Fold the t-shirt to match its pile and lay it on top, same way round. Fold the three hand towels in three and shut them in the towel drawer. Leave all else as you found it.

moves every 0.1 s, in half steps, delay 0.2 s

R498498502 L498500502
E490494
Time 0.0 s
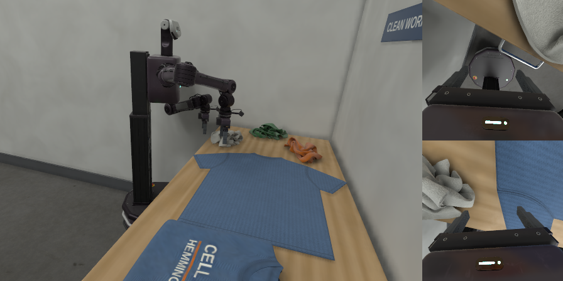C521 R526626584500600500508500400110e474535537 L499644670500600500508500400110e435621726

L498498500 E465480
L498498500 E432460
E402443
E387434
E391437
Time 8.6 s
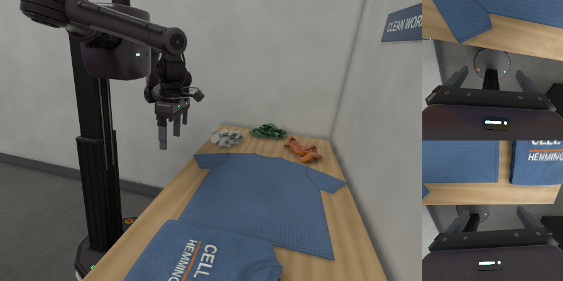C521 R471576436500600500478500402110e409485410 L471594526500600500478500402110e427571602

B492456484
B493459485
B494462487
B494466489
B495471490
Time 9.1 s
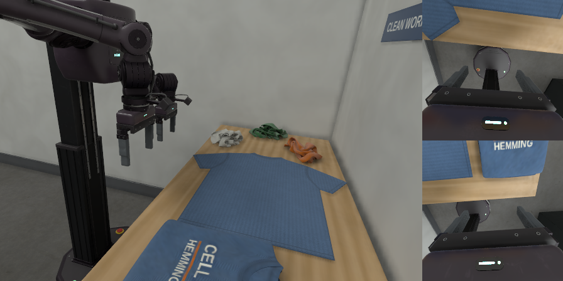C521 R454576408500600500472500404110e390485385 L459594498500600500472500404110e420571575

B496475491
B497479492
B497483494
B498489496
B499494498
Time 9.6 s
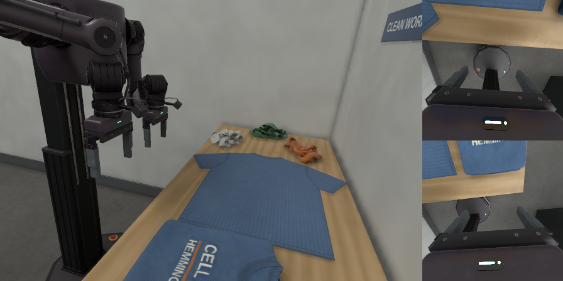C521 R444576393500600500469500405110e379485370 L452594482500600500469500405110e416571559

hold
hold
hold
hold
hold
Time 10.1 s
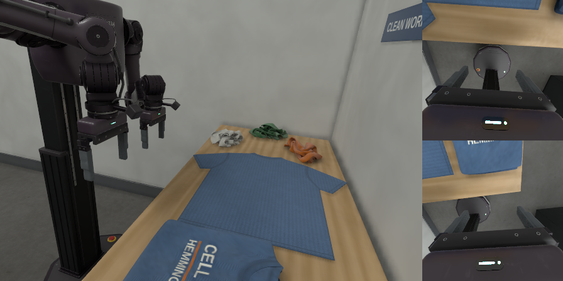C521 R442576391500600500468500405110e376485368 L451594480500600500468500405110e415571556

E503504
E518522
E542552
E569586
R499498504 E591614
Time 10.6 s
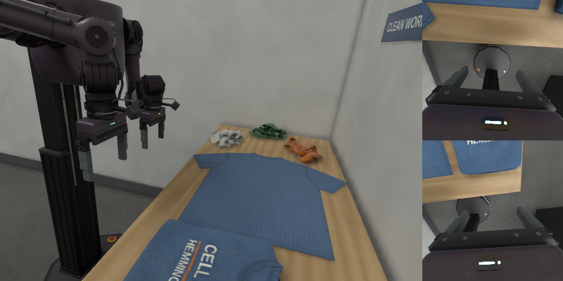C521 R442576390500600500468500405110e376485368 L451594480500600500468500405110e415571556

E602628
E600625
E586608
E561577
hold
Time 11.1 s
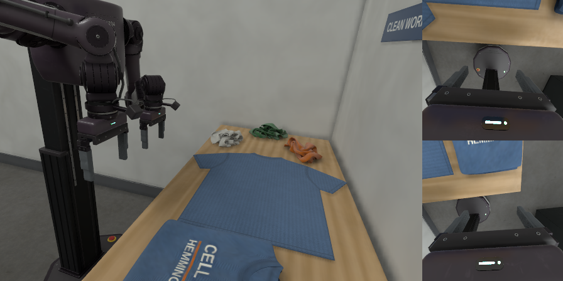C521 R442576390500600500468500405110e376485368 L451594480500600500468500405110e415571556

hold
hold
hold
hold
hold
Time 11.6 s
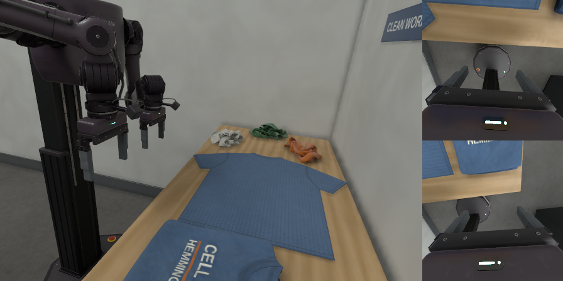C521 R442576390500600500468500405110e376485368 L451594480500600500468500405110e415571556

hold
B499503501
B497514503
B493530505
B490543507
B489549509
B489547510
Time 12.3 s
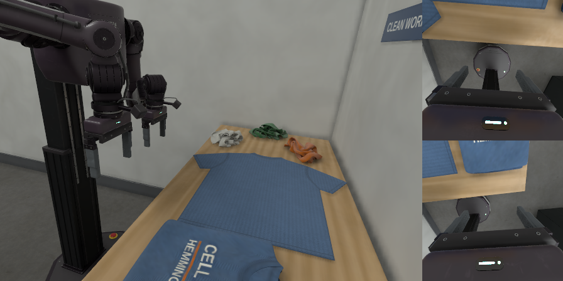C521 R444577398500600501469501405110e378485374 L452594488500600501469501405110e415571563

B491539508
B494526505
hold
hold
hold
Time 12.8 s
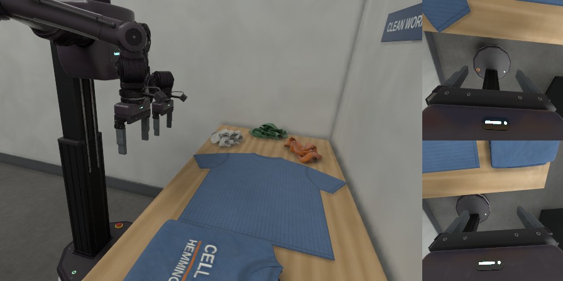C521 R449575425500600499472499404110e384485397 L455594515500600499472499404110e415571587

hold
hold
hold
hold
hold
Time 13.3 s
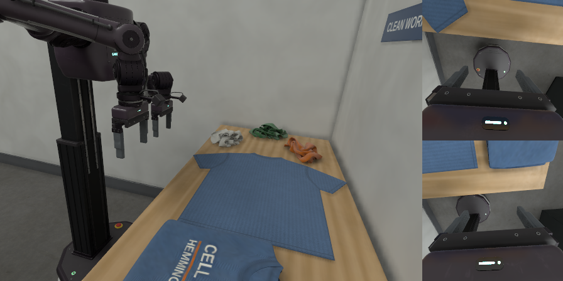C521 R449576422500600500472500404110e383485397 L454594512500600500472500404110e415571587

hold
hold
hold
R500498506
R506498505498496499500
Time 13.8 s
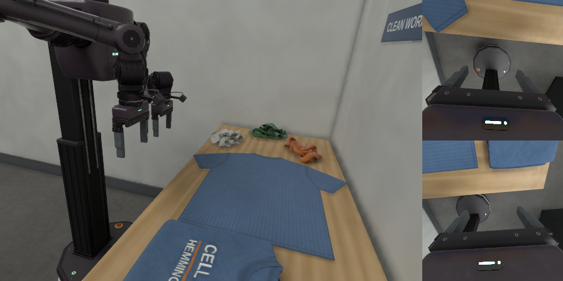C521 R449576422500600500472500404110e383485397 L454594512500600500472500404110e415571587

R511500501497490497500
R518504499496486495500
R525506499496484493500
R530506502496480493500e519504501
R537508504493476492500e525510501
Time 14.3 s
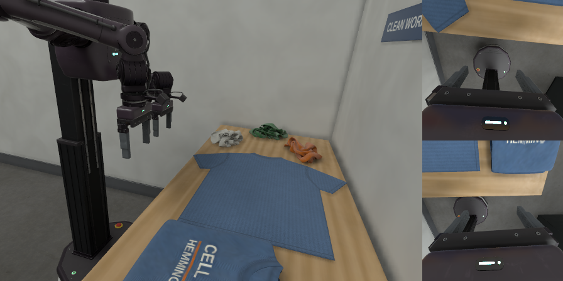C521 R452577422503600498480499402110e385485397 L454594512500600500472500404110e415571587

R543510504491472490500
R550512506490468488500
R555514511490466486500e528510502
R560516513489462484500e530516504
R566516518487458485500e535518504
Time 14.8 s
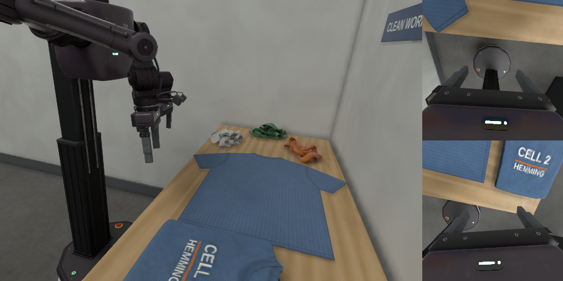C521 R464580423513599493506492400110e392485398 L454594512500600500472500404110e415571587

R570518525487456483500e540518507
R572522533487456483500e542528508
R576522540484454482500e547532511
R576524546482454480500e545538512
R577526554482454480500e544546514
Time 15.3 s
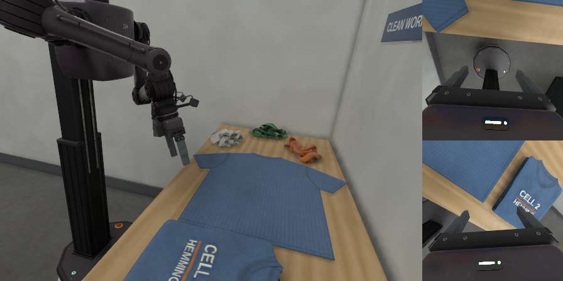C521 R484586429531595490543477413110e403491400 L454594512500600500472500404110e415571587

R574526561480456481500e546552520
R570526567480456481500e540558522
R564522575484458480500e530562523
R555514582488460481500e519566522
R546500584493460483500e508566519
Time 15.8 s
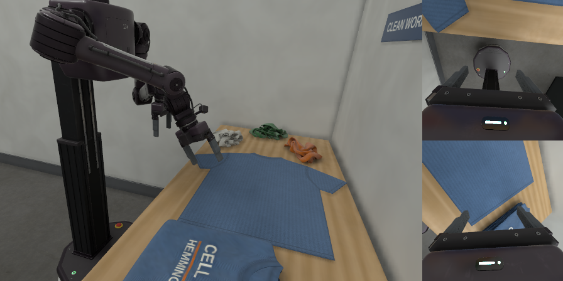C521 R505594445551586492569454444110e415504405 L454594513500600500472500404110e415571587

R540486580497460482500e494566516
R539472570500460479500e486564515
R539466553500464477500e479562514
R538462537497468476500e475562516
R537460518492472473500e470562517
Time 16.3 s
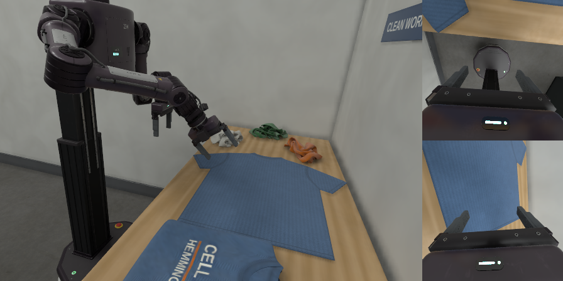C521 R518591465565575510575439474110e415521409 L454594513500600500472500404110e415571587

R535462498490478472500e466560518
R528466483489486470500e460558520
R520474477491496471500e455560526
R508482477496510474500e453562531
R495490476501522477500e449560534
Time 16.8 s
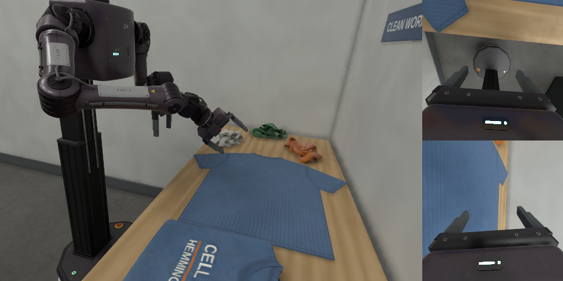C521 R527582466579558519560420494110e406538414 L454594512500600500472500404110e415571587

R485496469505530482500e447558539
R477498450508540485500e445554546
R469494430507550489500e448550551
R458488414509558495500e456548557
R447496405510562505500e469546563
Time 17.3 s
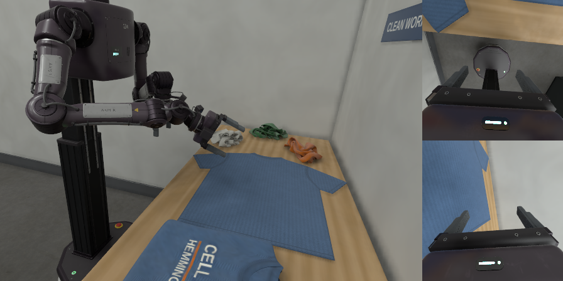C521 R525580454590543497542412477110e391554423 L454594512500600500472500404110e415571587

R442522415511558524500e491540569
R447546449512544540500e519532565
R464556490512524549500e542522556
R477554519511508553500e553514547
R482544537513496552500e560506541
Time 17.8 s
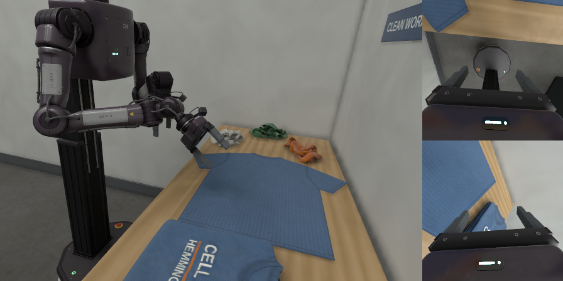C521 R510586433569562462541424450110e385565440 L454594512500600500472500404110e415571587

R481534547515490550500e559502537
R477524550515486550500e557500537
R474518545514484548500e554496536
R468514534516480545500e548494536
R467512514518478539500e538494530
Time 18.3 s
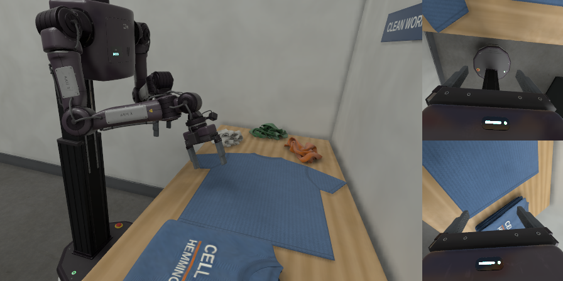C521 R505597444532591475575460447110e398567452 L454594513500600500472500404110e415571587

R471512492515478529500
R474512474510480520500
R475514464508484514500
R477514463509488510500
R478512467506490507500e505498496
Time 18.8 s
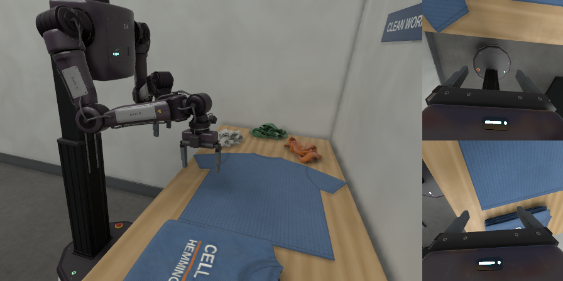C521 R497601443507599491591490461110e406566459 L454594513500600500472500404110e415571587

R481512470506490505500e504498493
R484510474506492505500
R486508479503494503500
R487506485502494501500
R488504489502496501500
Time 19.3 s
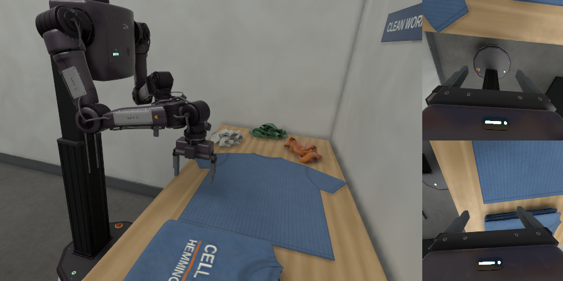C521 R492605434501600499595498469110e407566459 L454594513500600500472500404110e415571587

R492502494501498502500
hold
hold
hold
hold
hold
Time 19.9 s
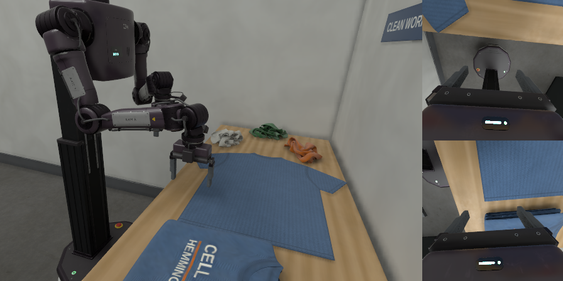C521 R491606432500600500596500472110e406566459 L454594513500600500472500404110e415571587

R497496503
hold
R497498503
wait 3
L504498501499500498500
L518498497496502495500
L539496491493506490500e517498495
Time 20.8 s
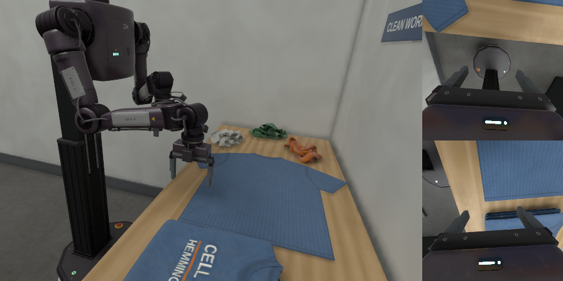C521 R490606432500600500596500472110e406566459 L454594513500600500472500404110e415571587

L563490486489508484500e530498495
L587482483487510477500e539496492
L610472478487514469500e548494492
L628462481487516462500e553492490
L626454488489518462500e550490493
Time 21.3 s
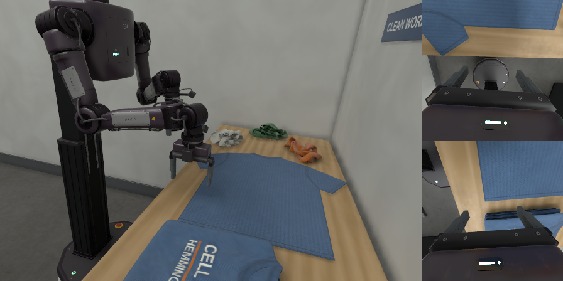C521 R490606432500600500596500472110e406566459 L472591508515598491464497407110e421571586

L618448496495522462500e546490495
L604446505499526463500e540490494
L587452514507528467500e530490497
L552484535518530482500e511496501
L517522558527530498500e490502507
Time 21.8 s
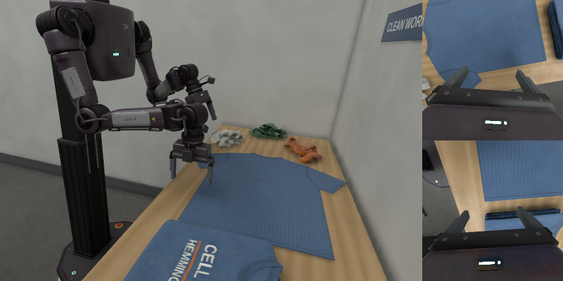C521 R490606432500600500596500472110e406567459 L504578507544587479446508416110e434568585

L499542567529532508500e480506510
L496542570530536510500e482504510
L491542569529538512500e482504510
L489542570527538513500e482504510
L487540569523540514500e482504510
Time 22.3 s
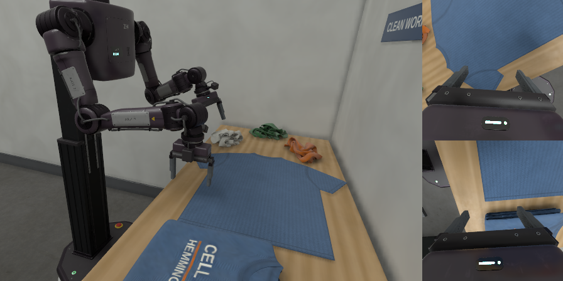C521 R490606432500600500596500472110e406566459 L509585523537592488422524442110e432569587

L482538566521540515500e484502509
L479534563519540515500e484500509
L478532561515538516500e486500508
L477530557513536515500e488502508
L478528552510534514500e488502508
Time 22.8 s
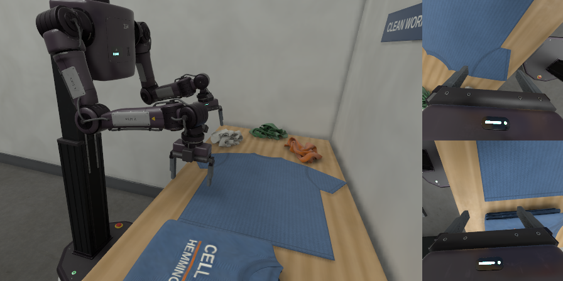C521 R490606432500600500596500472110e406566459 L505596541521598497404520481110e426570591

L479524548506532515500e490500507
L480520544504530513500e492500507
L478518538503528512500e492500507
L481514533503524510500e493500506
L485510527502518508500e495500504
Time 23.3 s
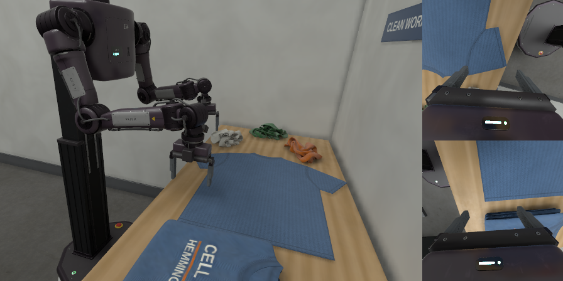C521 R490606432500600500596500472110e406566459 L499603554507600499401507513110e421570593

L487508520502514506500e497500503
L490506515501510504500e498500501
L493504511501506502500
L495500504501504502500
hold
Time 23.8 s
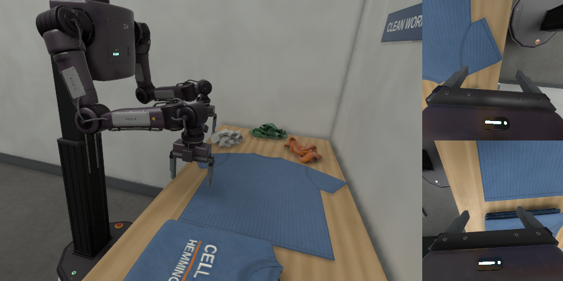C521 R490606432500600500596500472110e406566459 L496606560500600500404500527110e418570595

hold
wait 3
L496498501
hold
hold
hold
